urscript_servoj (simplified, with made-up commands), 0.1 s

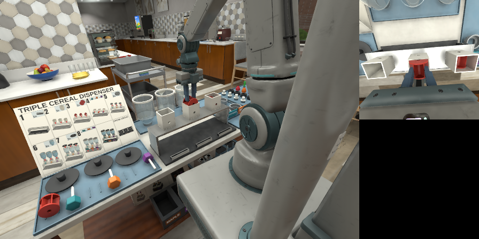R joints 13 10 13 122 -3 48 -3, 447 -6 216, 0 0 -100, 9 -100 0, 27. Torso joints 527. Base. Camera -144 337 502, 78 -37 -50, -46 -88 -7
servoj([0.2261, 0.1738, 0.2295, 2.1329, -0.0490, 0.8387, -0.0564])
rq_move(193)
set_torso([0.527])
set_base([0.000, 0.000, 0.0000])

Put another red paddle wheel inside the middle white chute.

servoj([0.2204, 0.2038, 0.2261, 2.1535, -0.0601, 0.7887, -0.0466])
rq_move(211)
set_base([0.000, 0.000, -0.0001])
